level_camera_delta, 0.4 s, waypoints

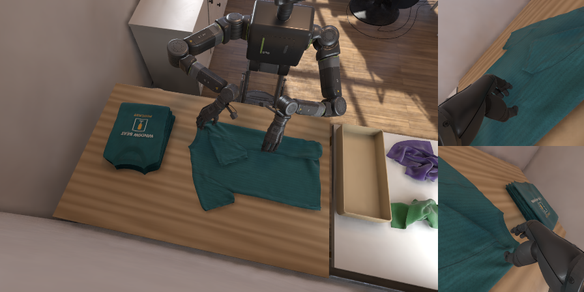R -54 1010 564, 0 100 0, -94 0 -34, 54, tips 14 33 125, 21 101 126, 4 103 125, -13 102 122, -27 101 104. L 228 1020 466, 0 100 0, 43 0 90, 41, tips 14 -32 125, 21 -94 128, 4 -80 126, -12 -81 121, -27 -82 109. Base. Camera 1070, -1 92 40, 100 1 0

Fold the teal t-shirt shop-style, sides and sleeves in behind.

R499500495500491500499t500500500i500502500m500500500r500500499l500502500 L496500497500500500503t500500500i501495499m500500500r500500500l500500500
